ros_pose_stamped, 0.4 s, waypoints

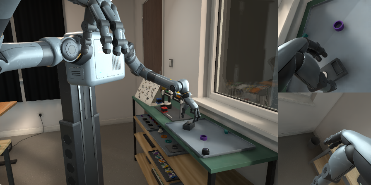R 456 -441 521, 0 0 -100, 98 -18 0, 96, tips 17 -13 122, 29 106 123, 6 107 125, -18 107 121. L 404 433 77, -21 2 -98, -97 10 21, 64, tips 17 -6 124, 27 -87 125, 6 -87 124, -13 -41 66. Base. Camera 738 -767 515, -49 84 -21, 87 50 -2
right_pose: {position: {x: 0.4561, y: -0.4409, z: 0.5205}, orientation: {x: -0.768, y: -0.641, z: -0.002, w: 0.000}}
right_gripper: {position: 0.0960}
right_thumb: {thumb_x: 0.0169, thumb_y: -0.0127, thumb_z: 0.1219}
right_index: {index_x: 0.0291, index_y: 0.1060, index_z: 0.1235}
right_middle: {middle_x: 0.0056, middle_y: 0.1070, middle_z: 0.1246}
right_ring: {ring_x: -0.0180, ring_y: 0.1068, ring_z: 0.1211}
left_pose: {position: {x: 0.4036, y: 0.4329, z: 0.0768}, orientation: {x: 0.665, y: -0.739, z: -0.080, w: 0.071}}
left_gripper: {position: 0.0639}
left_thumb: {thumb_x: 0.0169, thumb_y: -0.0064, thumb_z: 0.1239}
left_index: {index_x: 0.0272, index_y: -0.0868, index_z: 0.1247}
left_middle: {middle_x: 0.0056, middle_y: -0.0868, middle_z: 0.1244}
left_ring: {ring_x: -0.0131, ring_y: -0.0406, ring_z: 0.0664}
base: {forward: 0.0000, left: 0.0000, turn_left: 0.000}

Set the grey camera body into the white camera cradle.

right_thumb: {thumb_x: 0.0168, thumb_y: -0.0127, thumb_z: 0.1219}
right_index: {index_x: 0.0291, index_y: 0.1059, index_z: 0.1235}
left_pose: {position: {x: 0.4007, y: 0.4350, z: 0.0355}, orientation: {x: 0.665, y: -0.739, z: -0.080, w: 0.071}}
left_gripper: {position: 0.0642}
left_thumb: {thumb_x: 0.0171, thumb_y: -0.0066, thumb_z: 0.1230}
left_index: {index_x: 0.0272, index_y: -0.0864, index_z: 0.1252}
left_middle: {middle_x: 0.0056, middle_y: -0.0866, middle_z: 0.1244}
left_ring: {ring_x: -0.0133, ring_y: -0.0403, ring_z: 0.0657}
